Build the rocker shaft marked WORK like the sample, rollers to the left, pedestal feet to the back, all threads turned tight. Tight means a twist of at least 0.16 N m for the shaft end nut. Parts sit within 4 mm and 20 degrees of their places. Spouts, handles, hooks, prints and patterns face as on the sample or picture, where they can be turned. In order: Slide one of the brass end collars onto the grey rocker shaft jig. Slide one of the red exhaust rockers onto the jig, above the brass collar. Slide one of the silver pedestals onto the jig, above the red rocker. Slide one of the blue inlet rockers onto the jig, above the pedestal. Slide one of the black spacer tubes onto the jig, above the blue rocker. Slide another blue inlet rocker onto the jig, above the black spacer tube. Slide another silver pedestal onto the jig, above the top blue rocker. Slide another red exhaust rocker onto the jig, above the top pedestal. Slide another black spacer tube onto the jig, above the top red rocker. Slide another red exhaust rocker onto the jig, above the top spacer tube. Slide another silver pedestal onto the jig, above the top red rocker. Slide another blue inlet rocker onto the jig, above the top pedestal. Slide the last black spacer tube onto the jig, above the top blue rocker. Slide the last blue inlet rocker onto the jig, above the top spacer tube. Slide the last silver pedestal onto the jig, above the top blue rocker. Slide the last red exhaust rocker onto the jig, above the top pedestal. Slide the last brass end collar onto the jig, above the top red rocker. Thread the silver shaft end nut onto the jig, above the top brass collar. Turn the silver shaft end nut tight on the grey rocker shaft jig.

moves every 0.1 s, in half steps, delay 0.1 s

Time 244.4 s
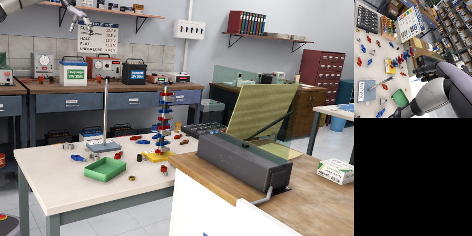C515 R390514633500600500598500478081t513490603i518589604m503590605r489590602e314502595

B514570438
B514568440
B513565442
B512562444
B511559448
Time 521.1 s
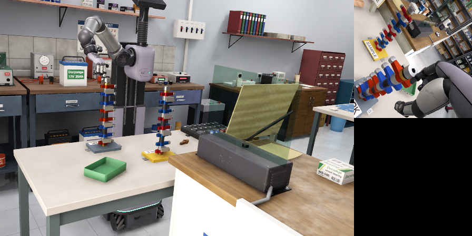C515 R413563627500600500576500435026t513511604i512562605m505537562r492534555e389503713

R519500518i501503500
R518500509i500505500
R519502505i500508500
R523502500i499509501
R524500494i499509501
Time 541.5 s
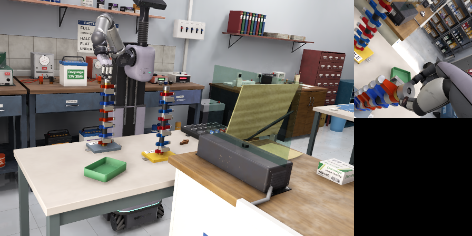C515 R423564622500600500552500415014t510520604i513555605m506538552r492536547e402499712

R501498503500504500500
hold
R501498503500504500500
R501498503500504500500
hold
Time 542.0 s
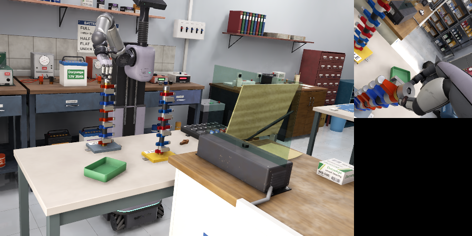C515 R423564622500600500550500414014t512520604i513555605m506538552r492536547e402498712

R501498503500504500500
R501498503500504500500
R501498503499506502500
hold
hold
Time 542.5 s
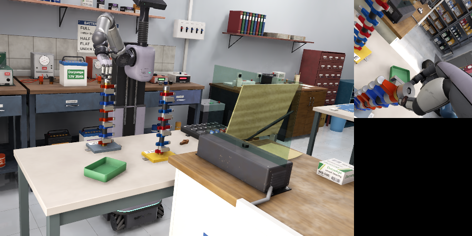C515 R423564622500600500548500412014t512520604i513555605m506538552r492536547e403498712

R501498503500504500500t510537483i506469484
hold
R501498503498504499500
R503498503498506499500
R503498503500508500500
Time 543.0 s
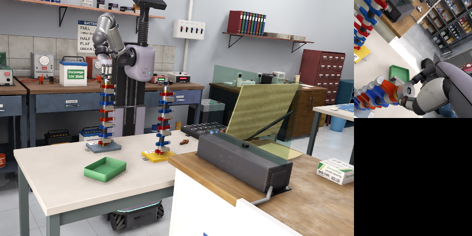C515 R423564622500600500546500411014t512520604i513555605m506538552r492536547e404497712

R501498503500508500500
R501498503500508500500
R501496503500508500500
R501498503500508500500t511537482
R501498503500500500500
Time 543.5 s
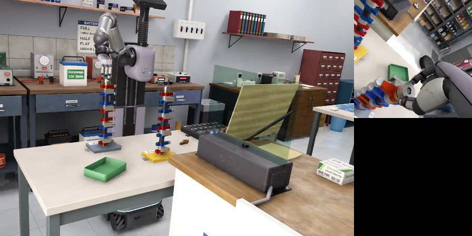C515 R423564622500600500542500409014t512520604i513555605m506538552r492536547e405497713

hold
hold
hold
hold
R501498503500504500500
R501498503500506500500
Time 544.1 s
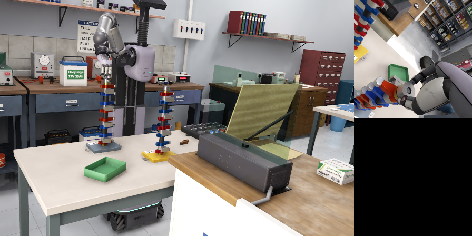C515 R423564622500600500543500410014t514520604i513555605m506538552r492536547e405497713

R501498503500510500500
R501498503500510500500
hold
hold
hold
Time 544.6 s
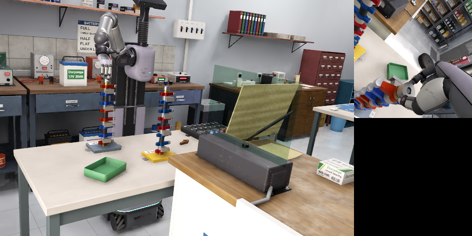C515 R423564622500600500539500408014t514520604i513555605m506538552r492536547e406496713

hold
hold
R503498503
R502496505
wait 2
Rt506528489i504475489
Rt502510498i501491498
R502494505t500499500i500501500
R501490504t501498500i500502500
R498476506t501497500i500503500
R490462509t501496500i500503500
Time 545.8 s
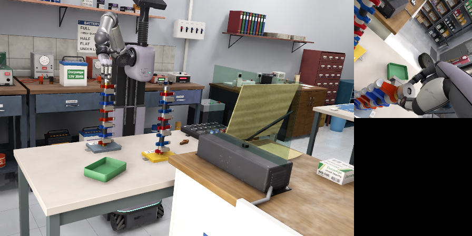C515 R423563623500600500538500408017t514519604i513558605m506538552r492536547e407496714

R472448524t499489500i500512500m500499504r500499504
R456444539t499485500i500517500m500498506
R442452549t499488500i500514500m500499507r500499504
R439464552t499493500m500500506r500499504
R443478546r500499504e472480543
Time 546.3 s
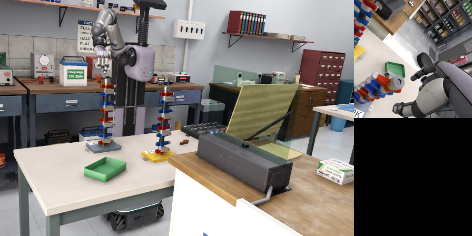C515 R417554628501600500538500407037t513505604i513574605m506536558r492535551e403491721

R452488538m500500503r500499504e492482533
R472494526e506488519
hold
hold
hold
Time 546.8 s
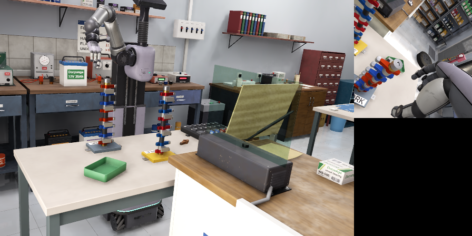C515 R407551635501600500538500407041t513503604i513576605m506536562r492534555e400488727

hold
hold
hold
hold
hold
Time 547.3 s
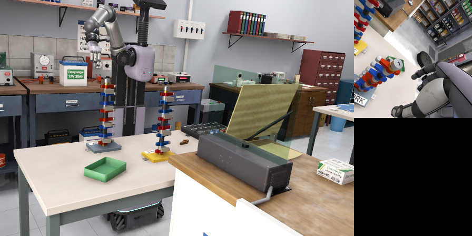C515 R407551635500600500538500407041t513503604i513576605m506536562r492534555e400488727

hold
hold
hold
hold
hold
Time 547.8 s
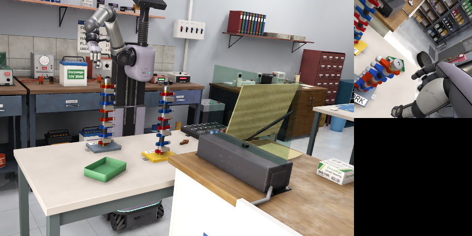C515 R407551635500600500538500407041t513503604i513576605m506536562r492534555e400488727

done
